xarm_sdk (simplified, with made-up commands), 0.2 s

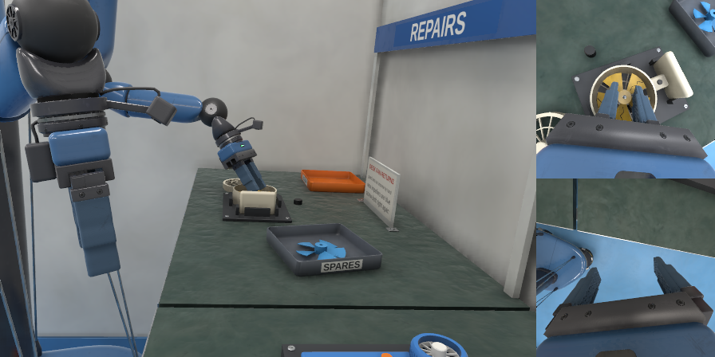R 450 -442 146, 17 -2 -98, 62 -78 12, 94. L 474 221 50, 60 -16 -79, -25 -97 0, 27. Base. Camera 700 -825 335, -18 95 -24, 98 20 7
right.set_servo_cartesian([450.3, -442.0, 146.4, 172.9, -7.2, 39.3])
right.set_gripper_position(850)
left.set_servo_cartesian([473.9, 220.9, 50.1, 179.8, -38.2, -14.5])
left.set_gripper_position(247)
base.move(0.0, 0.0, 0.0)

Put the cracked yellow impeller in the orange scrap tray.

right.set_servo_cartesian([450.4, -442.0, 146.4, 172.9, -7.2, 39.3])
left.set_servo_cartesian([474.1, 220.9, 50.0, 179.8, -38.2, -14.5])
left.set_gripper_position(0)
